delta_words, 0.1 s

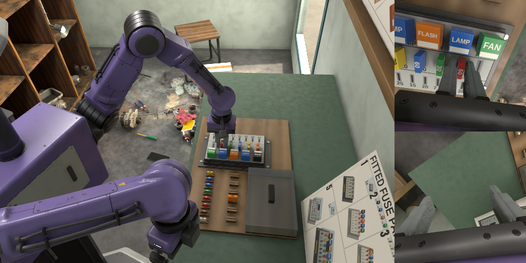R -79 612 299, 0 100 0, 48 0 88, 94. L 30 839 808, 0 100 0, -99 0 17, 16. Base. Camera 905, -5 69 72, 100 7 0

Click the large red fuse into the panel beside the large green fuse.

R right 0 L up 1 tipaway 0 open 6 B500500500
